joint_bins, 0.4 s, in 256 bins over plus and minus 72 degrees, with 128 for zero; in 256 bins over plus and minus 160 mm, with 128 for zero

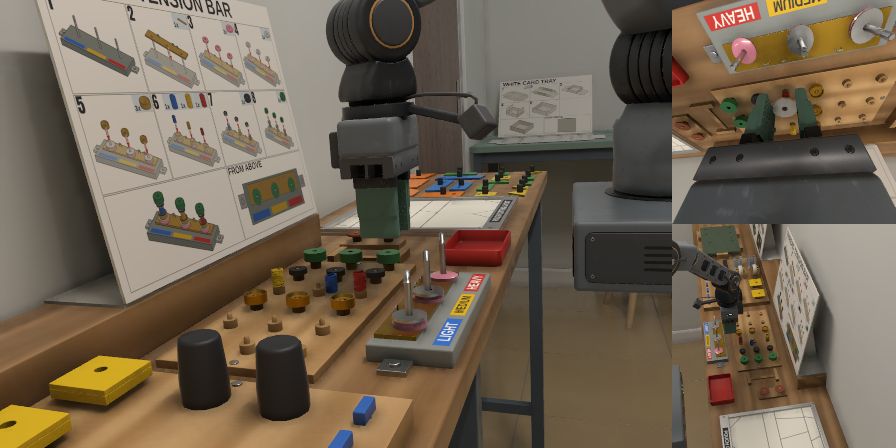R joints -47 27 108 1 45 48, 357 320 81, 0 0 -100, 2 100 0, 29. Torso joints 483. Camera 182 906 202, 36 -91 -19, -93 -35 -8

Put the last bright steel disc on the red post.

126 114 150 128 120 130 51 128
